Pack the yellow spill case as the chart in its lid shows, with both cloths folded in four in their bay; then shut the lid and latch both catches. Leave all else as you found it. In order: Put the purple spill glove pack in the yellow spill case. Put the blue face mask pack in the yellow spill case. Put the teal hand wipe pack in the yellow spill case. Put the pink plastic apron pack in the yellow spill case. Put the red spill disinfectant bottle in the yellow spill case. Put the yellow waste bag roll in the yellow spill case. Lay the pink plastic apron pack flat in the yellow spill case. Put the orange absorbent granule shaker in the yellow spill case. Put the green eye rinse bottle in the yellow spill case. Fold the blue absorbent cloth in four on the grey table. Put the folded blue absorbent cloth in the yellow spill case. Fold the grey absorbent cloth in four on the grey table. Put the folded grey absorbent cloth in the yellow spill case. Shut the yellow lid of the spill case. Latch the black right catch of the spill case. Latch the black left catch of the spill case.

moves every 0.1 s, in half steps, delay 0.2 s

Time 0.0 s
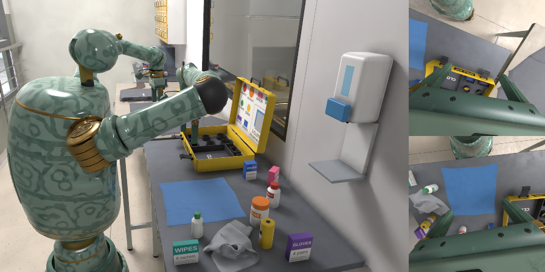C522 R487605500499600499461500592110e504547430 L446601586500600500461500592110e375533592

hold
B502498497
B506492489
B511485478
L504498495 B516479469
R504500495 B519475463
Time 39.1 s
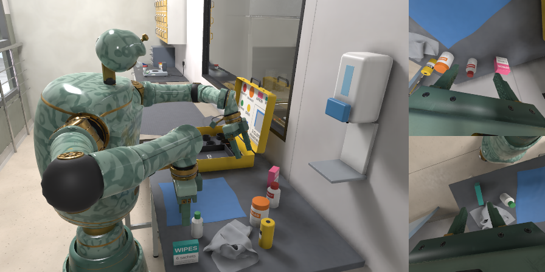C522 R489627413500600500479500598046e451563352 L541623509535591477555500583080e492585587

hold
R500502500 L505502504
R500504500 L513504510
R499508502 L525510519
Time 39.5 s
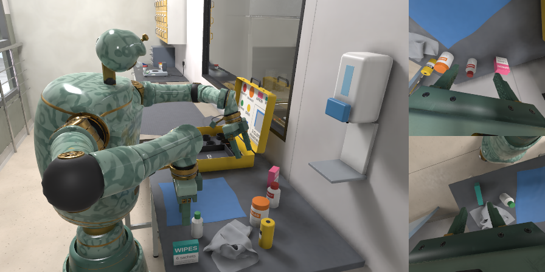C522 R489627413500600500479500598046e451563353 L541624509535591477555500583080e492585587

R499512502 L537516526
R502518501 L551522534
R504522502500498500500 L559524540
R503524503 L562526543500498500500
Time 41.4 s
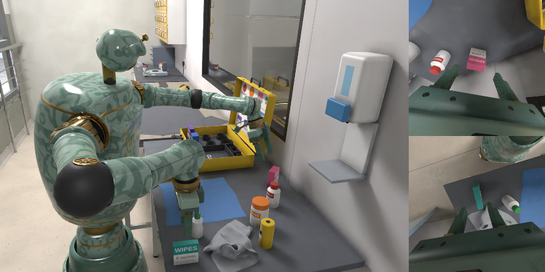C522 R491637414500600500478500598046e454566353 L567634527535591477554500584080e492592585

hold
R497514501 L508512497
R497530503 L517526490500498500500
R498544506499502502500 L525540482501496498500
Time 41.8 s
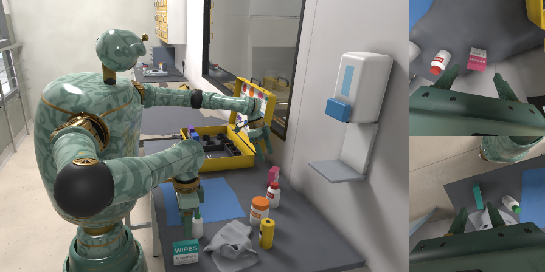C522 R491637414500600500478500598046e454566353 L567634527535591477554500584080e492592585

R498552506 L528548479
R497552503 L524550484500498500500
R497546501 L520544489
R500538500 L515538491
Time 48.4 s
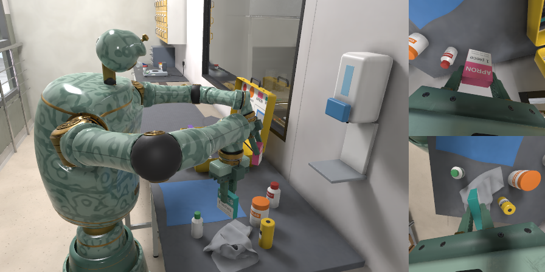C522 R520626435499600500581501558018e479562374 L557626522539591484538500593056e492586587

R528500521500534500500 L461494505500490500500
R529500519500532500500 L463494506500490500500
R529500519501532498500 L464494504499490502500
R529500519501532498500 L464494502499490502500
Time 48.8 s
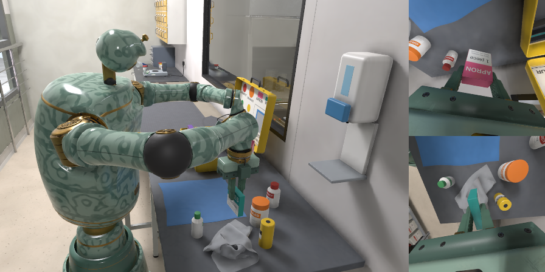C522 R526627439499600500593501536018e484563379 L548625523541590487530500595056e489585591

R529500519501534498500 L468494504502492501500
R529502519500534500500 L472496505502492501500
R529502519498532499500 L475496503500494500500
R529500519499532497500 L480496502500494500500
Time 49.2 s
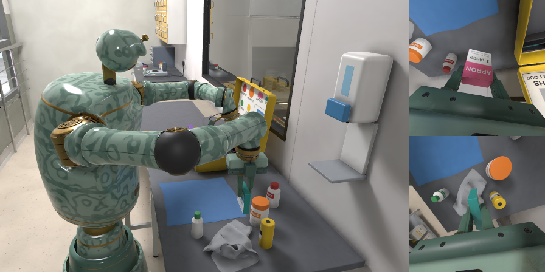C522 R533627443500600501599500511018e488564385 L541624524541591490524499597056e487583594

R525500517501530498500 L481496503
R520500515501526498500 L484498502499496502500
R515500511500518500500 L491498501
R508498506500510500500 L496498500
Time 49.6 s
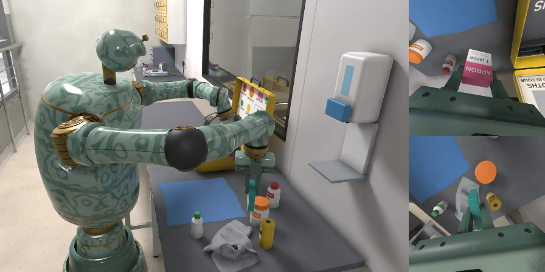C522 R539628447500600500599500488018e491565392 L537623525542591492520500598056e486582595

R503498503
hold
R500498500501500498500
hold
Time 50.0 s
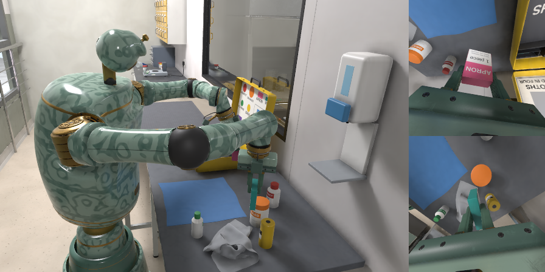C522 R541628448500600500598500481018e493566394 L536623525541591492519500598056e486581595

hold
hold
B499505507
B498515519
B497525531
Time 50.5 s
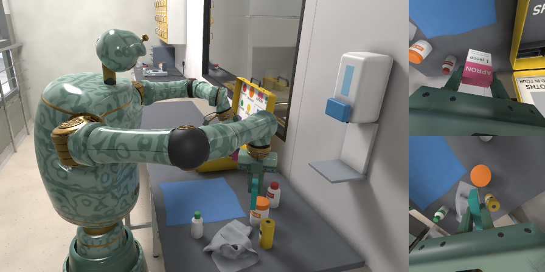C522 R541628448500600500598500481018e493566394 L536623525541591492519500598056e486581595

B496535542
B494543552
L497498503 B493548559
B492551564
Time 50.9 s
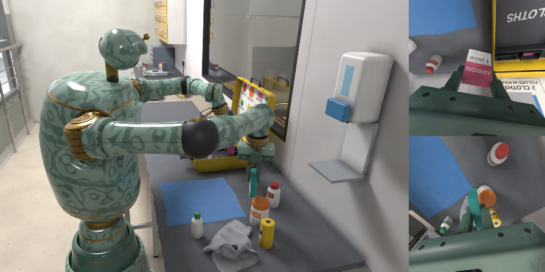C522 R543628470500600501599500490018e499566412 L531623546542591496510500600056e475581612

L497498501501500498500 B492553566
B492552564
B493548559
B494542552
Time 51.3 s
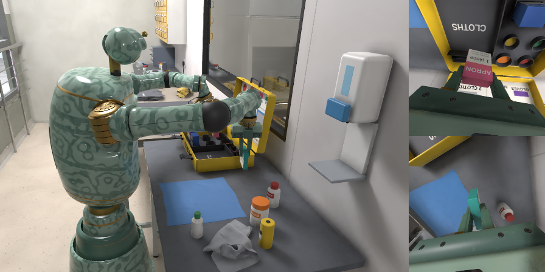C522 R541628512500600500600500506018e508566454 L517623585542591503494500600056e447581645

B495535543
B496526532
L500498496 B498515518
hold
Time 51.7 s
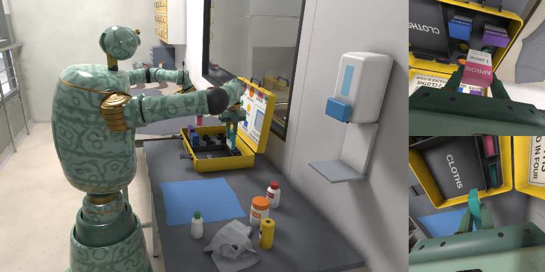C522 R530628559500600500597500524018e509566489 L493623626541590510476500597056e418581669

hold
hold
hold
R501498503
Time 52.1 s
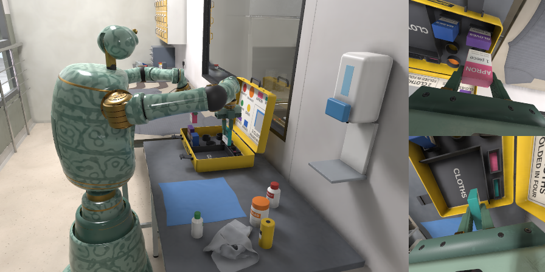C522 R528628566500600501596500527018e509566496 L489623632541591512473500596056e412581673

R508502501
R518504503
R527506507
R534506508
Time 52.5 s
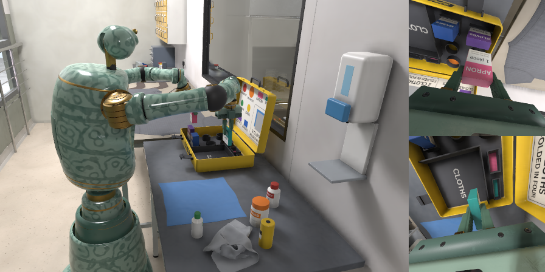C522 R528628567500600500596500527018e509566497 L489623633541591512472500596056e412581673

R539508510
R543510512501502498500
R543510512
R537508509
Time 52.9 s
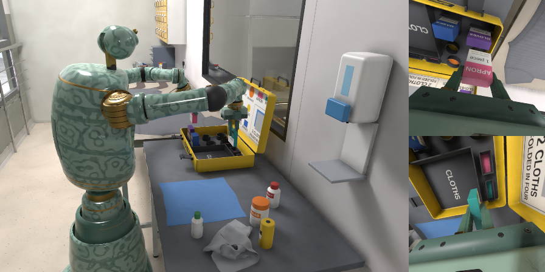C522 R536630568500600500596500527018e508568501 L489623632541591512473500596056e412581673

R529506508
R519504506
R512500503
R506498500498500499500
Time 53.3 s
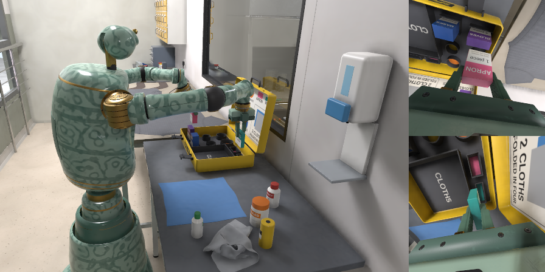C522 R544632571500600501596500526018e507570508 L489623632541591512473500596056e412581673

hold
hold
hold
hold
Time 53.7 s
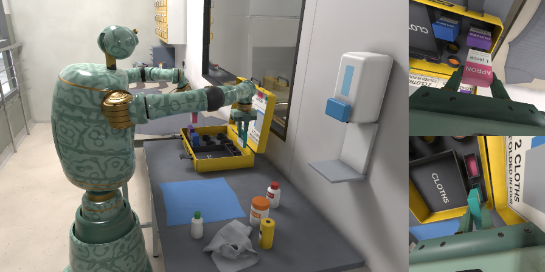C522 R546632571500600500596500526018e507570510 L489623632541591512473500596056e412581673

hold
R497498501
hold
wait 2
R501504498
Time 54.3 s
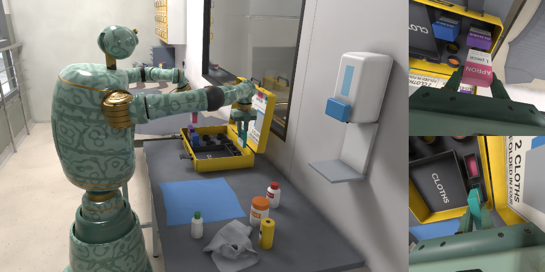C522 R545632571500600500596500526018e507570510 L489623632541591512473500596056e412581673

R503514497
R505524498502502501500
R507532499
R503536497
R501536498
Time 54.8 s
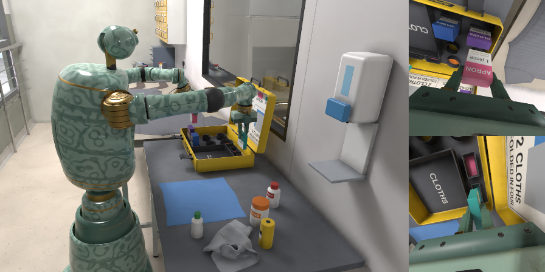C522 R546635571500600500597500526018e507572510 L489623632541591512473500596056e412581673

R500532500
R499524502
R498518499
R498510499
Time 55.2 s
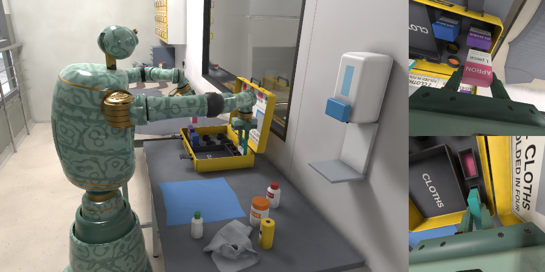C522 R547643571500600501597500525018e507577511 L489623632541591512473500596056e412581673

hold
hold
hold
R500500500
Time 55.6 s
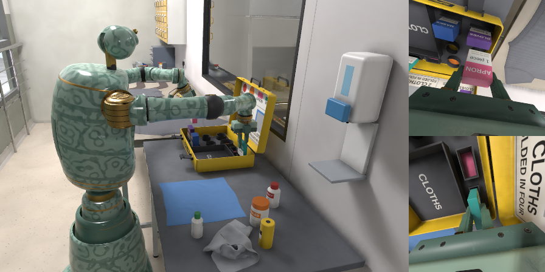C522 R547646571500600501597500525018e507578511 L489623632541591512473500596056e412581673

R501502498
R498506499
R498510499
R500514500
R501516498
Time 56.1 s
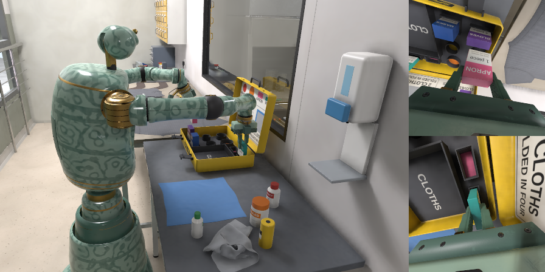C522 R547647571500600501597500525018e507579511 L489623632541591512473500596056e412581673

R501516498
R501516498
R500514500
R498510499
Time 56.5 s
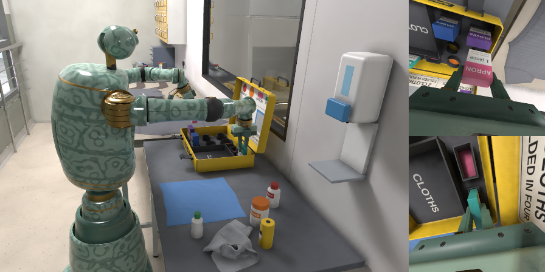C522 R547651571500600501597500525018e507581512 L489623632541591512473500596056e412581673

R498506499
R500504500
hold
hold
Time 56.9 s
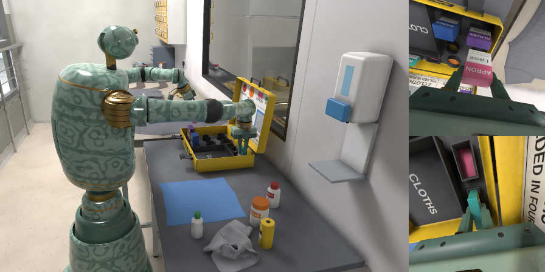C522 R547653571500600501597500525018e507583512 L489623632541591512473500596056e412581673

hold
R498498499498500499515
hold
hold
hold
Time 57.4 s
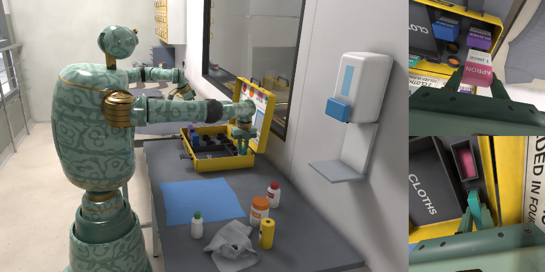C522 R547653571500600501597500525018e506583513 L489623632541591512473500596056e412581673

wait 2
R498492499
R498482499
R498468499
R498456499
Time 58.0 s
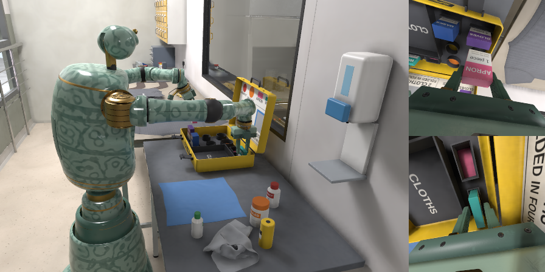C522 R547652571500600500597500525033e506583513 L489623632541591512473500596056e412581673

R496446498
R497438497
R497436497500498500500
R495440496500496500500
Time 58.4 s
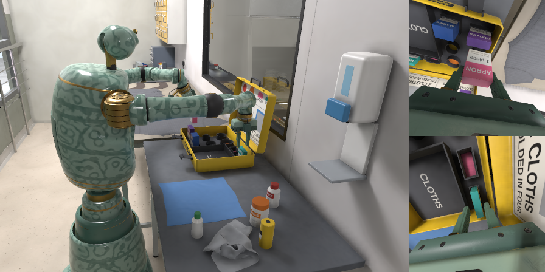C522 R547644571500600500597500526033e507577511 L489623632541591512473500596056e412581673

R491456490499488497500
R491472481499480497503
R491486475498474495500
R490492472498470495500
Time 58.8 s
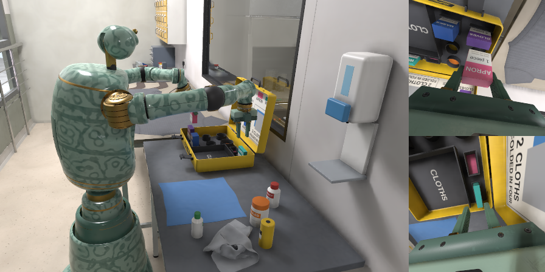C522 R546631569502600500595498532033e507570508 L489623633541591512473500596056e412581673

R487494473498468495500
R486496472496468494505
R488496471496468494500
R488494471498468495500
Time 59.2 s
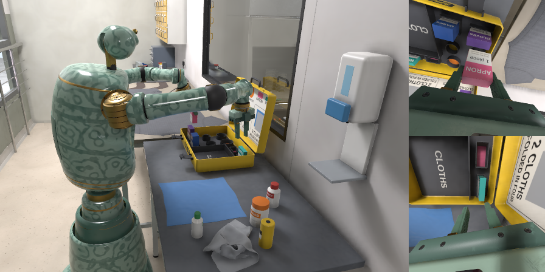C522 R544630564506600499585495553041e508567500 L489623632541591512473500596056e412581673

R488496471498470495500
R488494471496468494504
R487494473496468494500 L502498496
R487496473498470495500 L508498490
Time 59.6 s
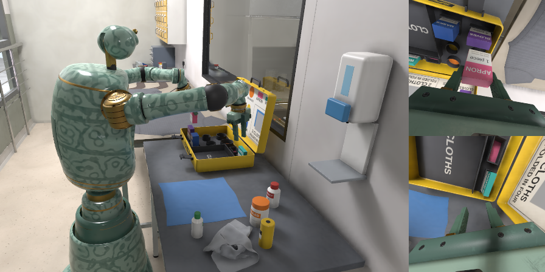C522 R541629557511599500569492572045e509564492 L489623632541591512473500596056e412581673

R488496471498468495500 L523500481
R487496473498468495504 L536500472
R487494473499468493500 L544498462
R487494473497470492500 L547498459
